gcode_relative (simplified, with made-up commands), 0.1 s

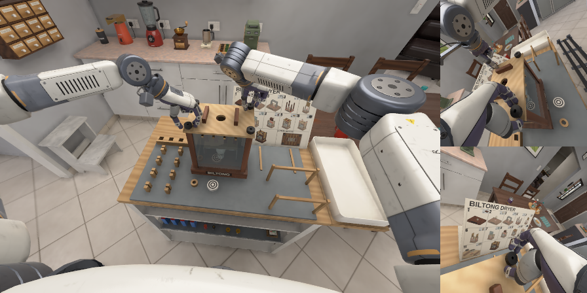R 676 -52 311, 0 -1 -100, 70 -72 1, 34, tips 14 22 124, 24 71 125, 6 72 125, -10 41 60, -22 40 55. L 539 165 311, -1 0 -100, -41 91 1, 34, tips 15 -23 124, 23 -71 125, 6 -71 126, -10 -41 60, -22 -40 55. Base. Head 6 50. Camera 127 8 695, 64 7 -76, 11 -99 0

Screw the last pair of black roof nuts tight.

T1 G91 G1 X0.0 Y0.0 Z0.0 A0.2 B0.2 C8.1 S33.9
T1 M100 (ring) 0.0 0.3 2.2
T1 M100 (little) 0.2 -0.8 1.2
T2 G91 G1 X0.5 Y0.3 Z0.1 A0.1 B0.0 C8.2 S33.6
T2 M100 (ring) 0.1 0.0 3.8
T2 M100 (little) 1.2 1.6 2.2
